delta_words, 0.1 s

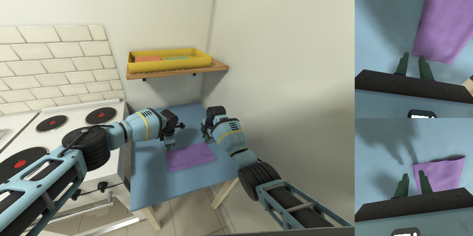R 170 562 471, -9 99 6, 28 8 -95, 26. L -56 562 410, -7 100 -3, 27 -1 -96, 26. Base. Head -3 40. Camera 1408, 0 64 76, 100 0 0

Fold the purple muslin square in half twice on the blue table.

R up 7 tipaway 1 L up 7 away 1 tipaway 0
